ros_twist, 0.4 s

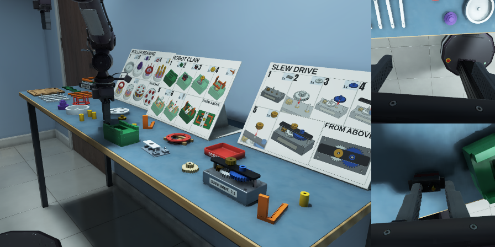R 447 -153 55, 0 0 -100, -14 -99 0, 32. L 348 376 383, 0 0 -100, 0 -100 0, 110. Base. Camera 115 -1288 375, 49 82 -29, 86 -51 0

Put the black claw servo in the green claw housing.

right_twist: {linear: {x: -0.001, y: 0.002, z: -0.015}, angular: {x: 0.00, y: 0.00, z: 0.00}}
right_gripper: {position: 0.024}
left_twist: {linear: {x: 0.000, y: 0.000, z: 0.000}, angular: {x: 0.00, y: 0.00, z: 0.00}}
left_gripper: {position: 0.110}
cmd_vel: {linear: {x: 0.000, y: 0.000}, angular: {z: 0.000}}
